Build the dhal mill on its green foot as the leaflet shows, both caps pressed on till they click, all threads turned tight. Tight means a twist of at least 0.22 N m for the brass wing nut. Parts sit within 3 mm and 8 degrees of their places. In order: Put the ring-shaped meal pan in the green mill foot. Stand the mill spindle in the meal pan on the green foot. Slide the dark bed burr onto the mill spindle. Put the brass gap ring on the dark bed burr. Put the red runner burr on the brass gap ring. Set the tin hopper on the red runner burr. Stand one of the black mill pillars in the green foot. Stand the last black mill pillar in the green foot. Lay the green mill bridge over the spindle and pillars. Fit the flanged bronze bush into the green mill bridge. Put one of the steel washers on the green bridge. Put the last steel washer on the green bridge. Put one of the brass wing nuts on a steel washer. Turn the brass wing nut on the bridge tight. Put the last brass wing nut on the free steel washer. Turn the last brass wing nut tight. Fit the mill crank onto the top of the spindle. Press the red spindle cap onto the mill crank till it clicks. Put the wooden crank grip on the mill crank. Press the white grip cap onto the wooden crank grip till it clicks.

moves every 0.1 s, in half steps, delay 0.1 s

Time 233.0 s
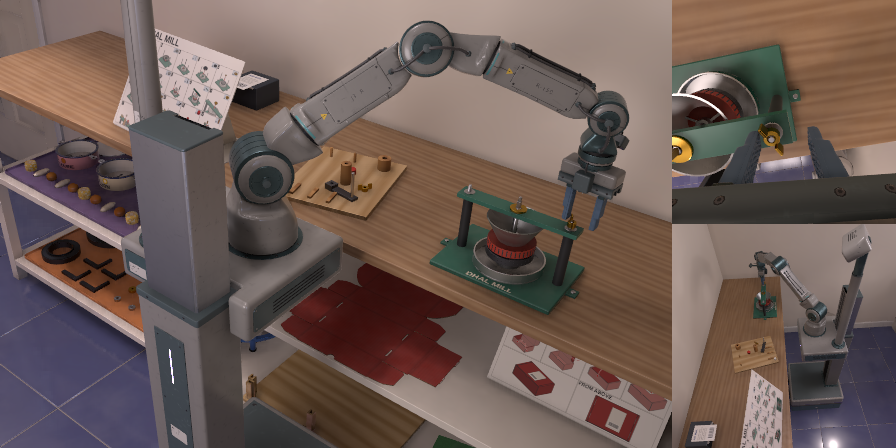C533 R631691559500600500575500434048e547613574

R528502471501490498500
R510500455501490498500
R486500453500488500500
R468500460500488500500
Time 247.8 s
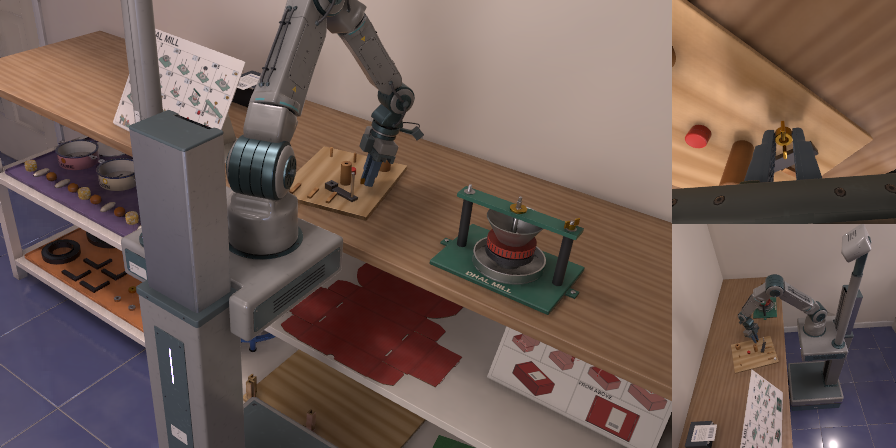C533 R528722649475597492532500405017e495600622

R563448440500502500500e514478466
R564452438500502500500
R568454436
R566456435499504502500
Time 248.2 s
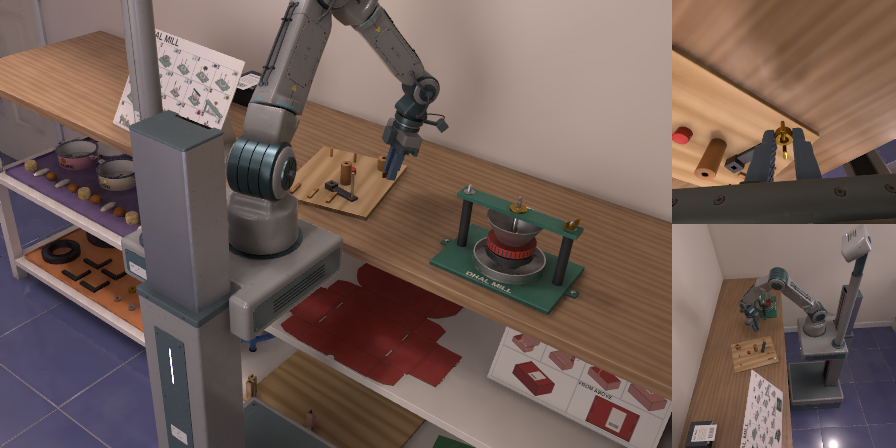C533 R541711637475597493530501405017e498594614

R566454435
R568454436498502499500
R568454436498502499500
R567456438500504500500
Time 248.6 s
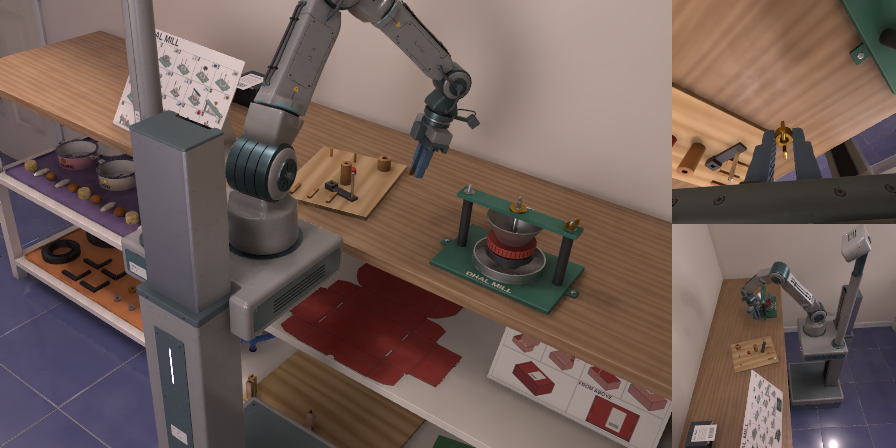C533 R556702623475597493528501404017e504592607

R567456438
R568456436500502500500
R567458438e532508485
R563466440498502499500e534512489
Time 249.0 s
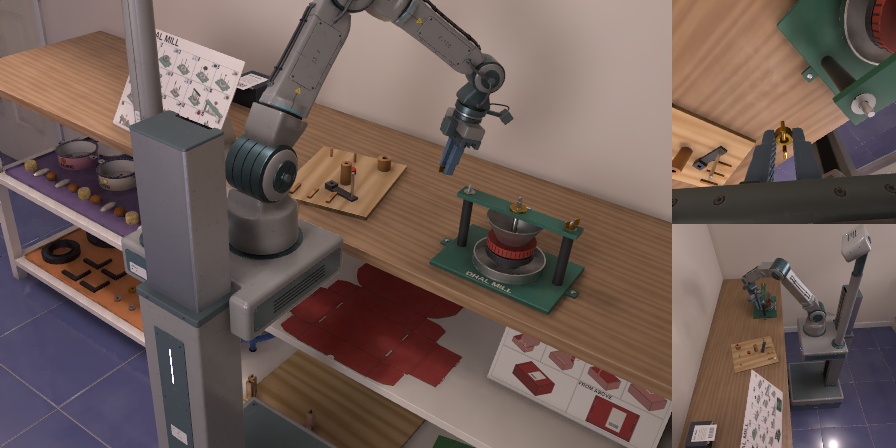C533 R571692609475597494526501403017e510592601

R558476446e534514489
R542494459500504500500
R524506476
R510508490
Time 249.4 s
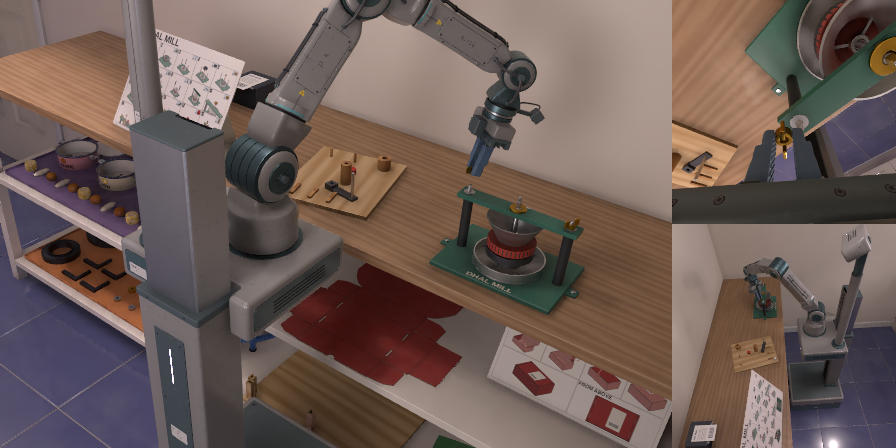C533 R583687598475597494524500403017e517594599

hold
hold
R500500500
R498500499
R492502494
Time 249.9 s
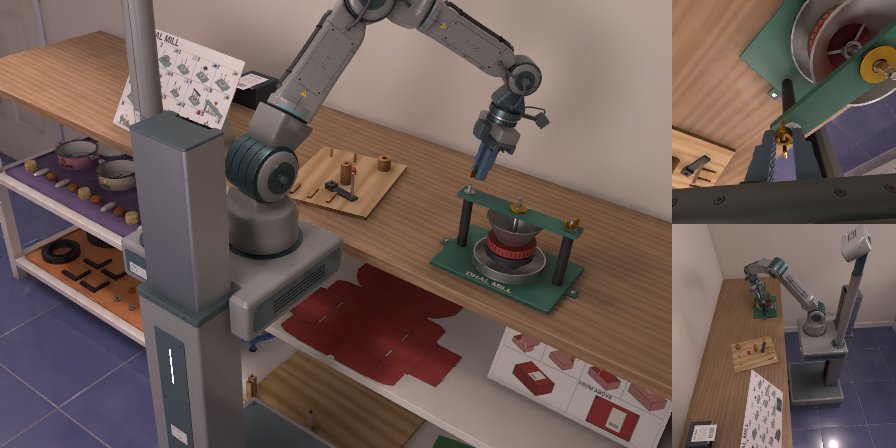C533 R584688597475597494524500403017e519595599

R484506488
R481506485
R483506486
R489504491
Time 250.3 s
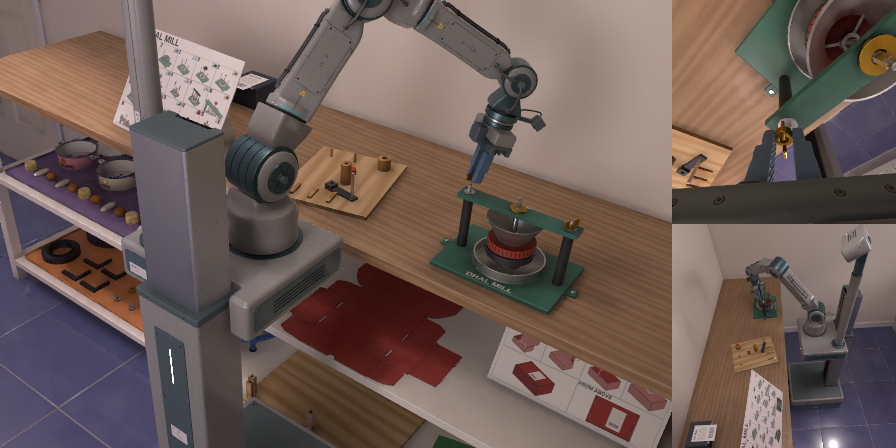C533 R581689595475597494524501403017e517594598

R494502495
R498506499
R500512500
R500510500
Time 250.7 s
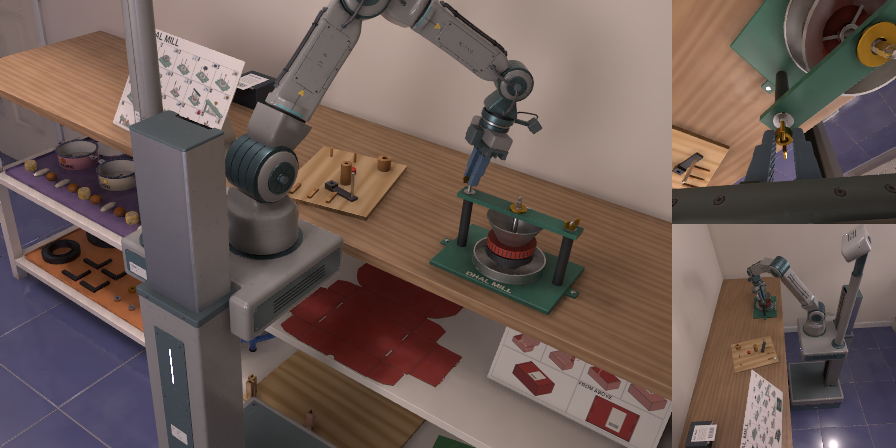C533 R580690593475597494524500403017e517593597

hold
hold
R500504500
R500508500
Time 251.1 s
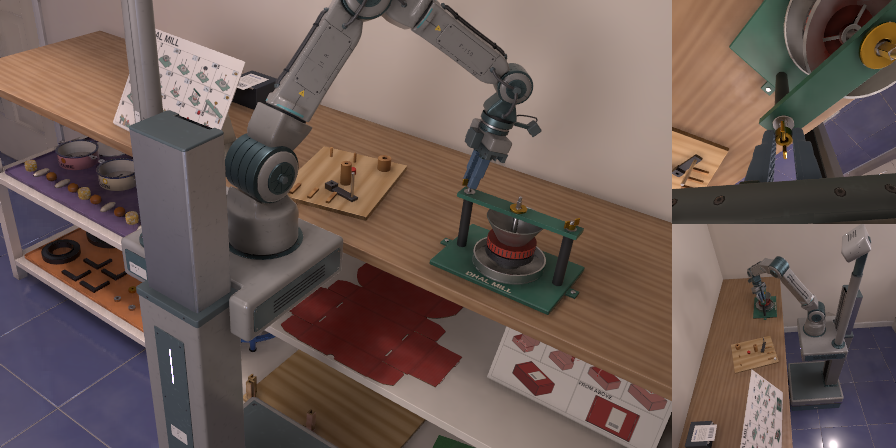C533 R580691593475597494524500403017e517593598

R500510500
R500510500
hold
hold
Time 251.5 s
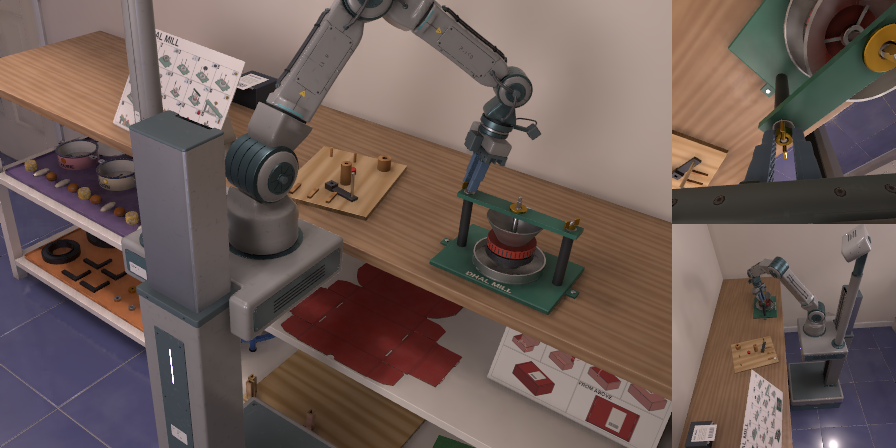C533 R580693593475597494524500403017e518594598

hold
R500502500500500500531
hold
hold
hold
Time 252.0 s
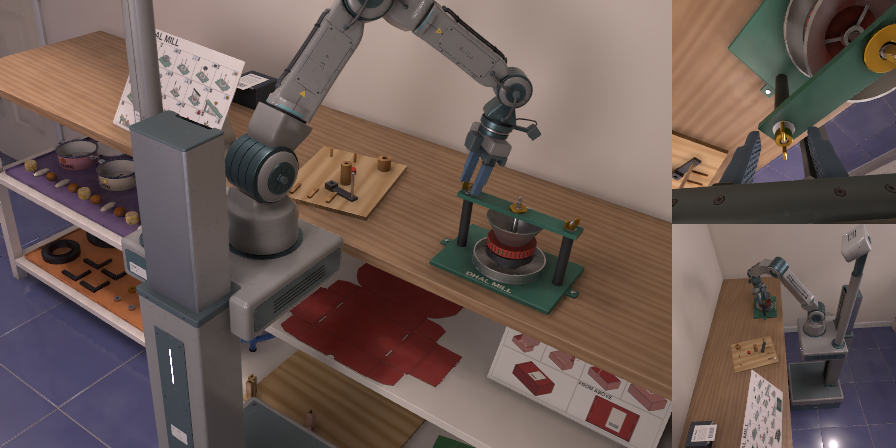C533 R580693593475597494524500403048e518594598

R499498502500500497500
R500494503503500487500
R500490503505500474500
R500488500509500466500
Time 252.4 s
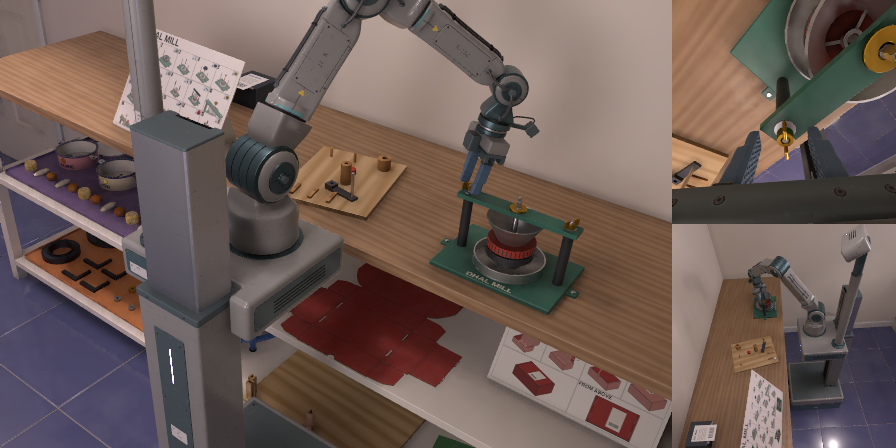C533 R580693594481598495524500403048e516593598

R505488497509500466500
R519494489506500479500
R532498482501498493500
R541502474500494500500
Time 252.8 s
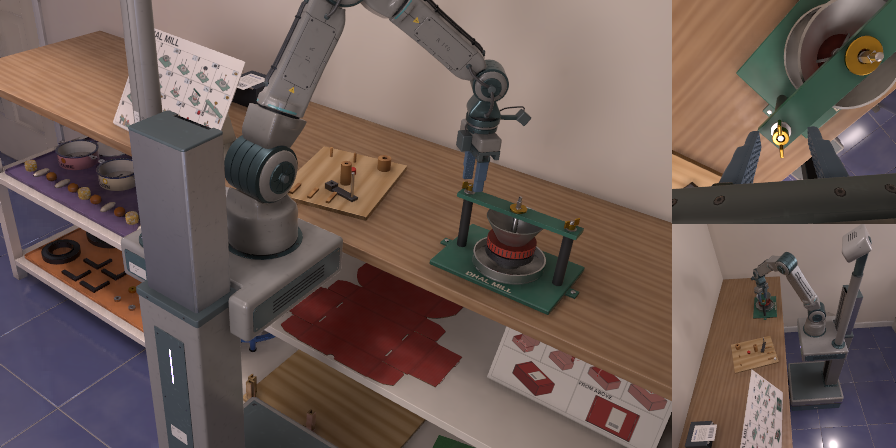C533 R582691592500600501524501403048e507586592

R536500467500490500500
R513500461500490500500
R487500459500490500500
R465500467500488500500
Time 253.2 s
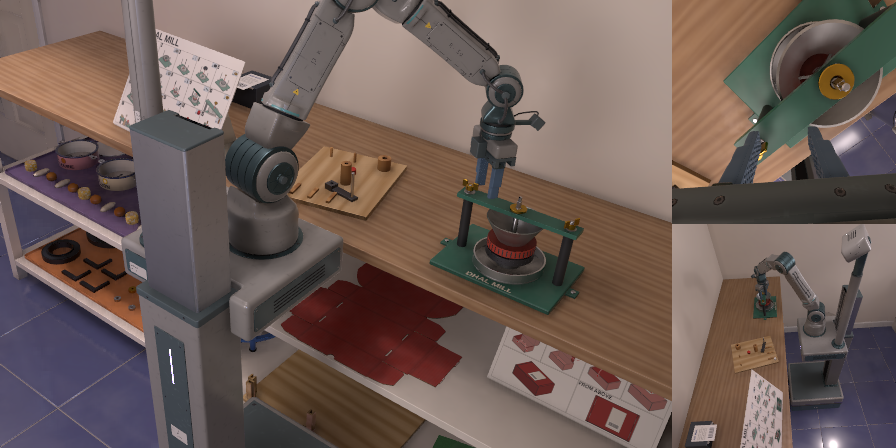C533 R587691586500600500530500405048e512588591

R452500483500488500500
R452500506499488502500
R467498525499488502500
R492500539499488502500
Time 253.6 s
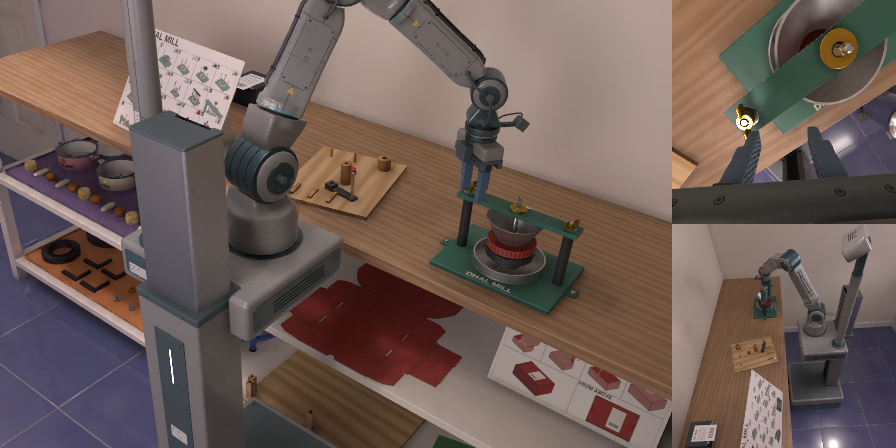C533 R579691583500600500538500408047e507584586

R513500546500486500500e506510525
R535502540500486500500
R550502527500488500500
R554502502500490500500
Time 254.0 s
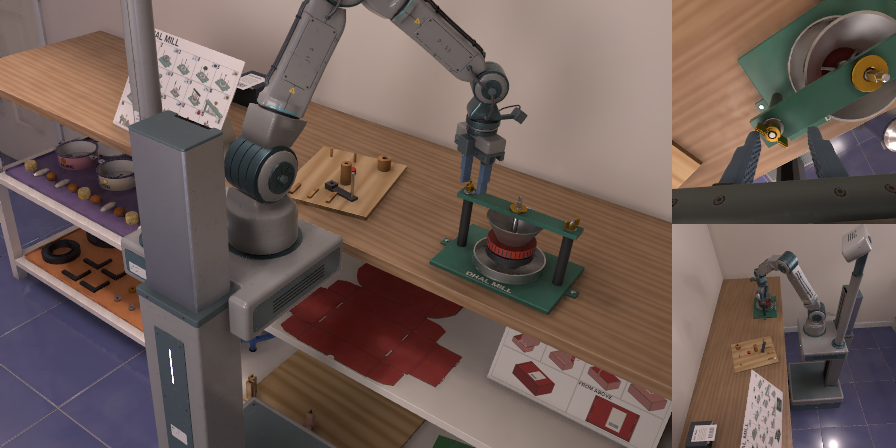C533 R583691591500600500547500412048e508585590

R540500481502488501500
R516498464501488498500
R493500457501488498500
R471500459500488500500
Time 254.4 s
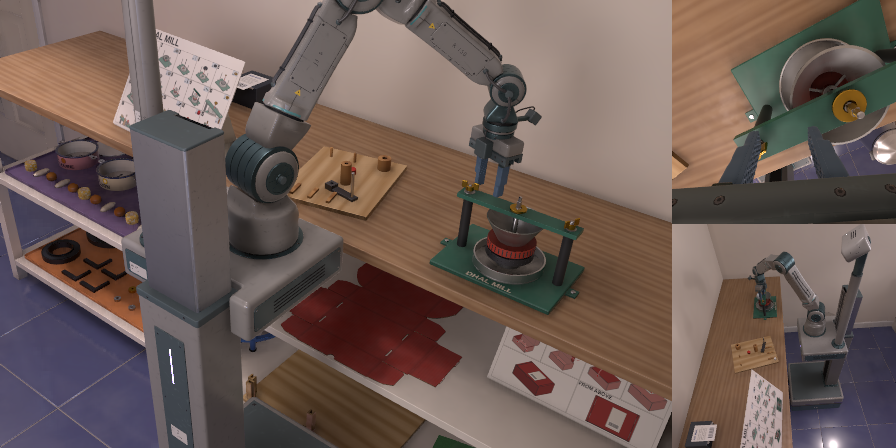C533 R589691588500600500555500416048e514588590

R457500474500488500500
R454500494500488500500
R462498519500488500500
R485500539499488502500
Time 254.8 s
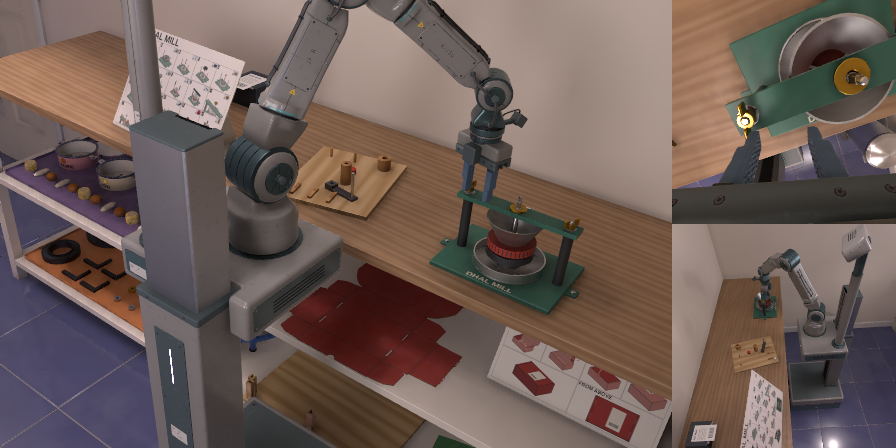C533 R581691583500600501562500421047e509584585

R501500547499490502500
R507500533
R503500515500496500500
hold
